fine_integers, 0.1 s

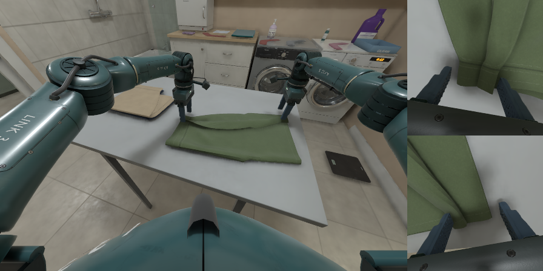R 625 -360 836, -1 1 -100, 97 -24 -2, 72. L 604 76 838, -6 2 -100, -97 24 6, 72. Base. Head 0 45. Camera 111 0 1196, 71 0 -71, 0 -100 0
62513,-35979,83646,-24563,-19257,48,7213,60370,7635,83792,19142,-24429,-814,7168,0,0,0,-14,7844

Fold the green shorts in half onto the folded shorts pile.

62313,-35979,84046,-24561,-19255,45,7213,60859,7334,83693,19187,-24484,-733,7168,0,-1,5,-1,7844
